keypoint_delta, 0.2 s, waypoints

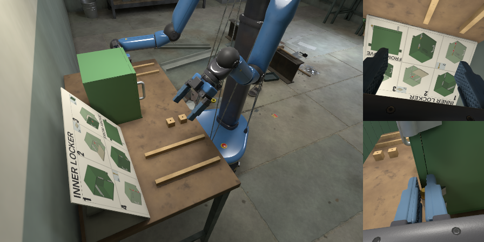R -259 600 905, 36 20 -91, -93 -1 -37, 12. L 28 501 554, -63 70 -35, 49 1 -87, 94. Base. Camera 1477, 3 72 70, 100 -4 0

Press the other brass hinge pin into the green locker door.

R500499500517499506483498493 L501500500499499501499500501 B500500500
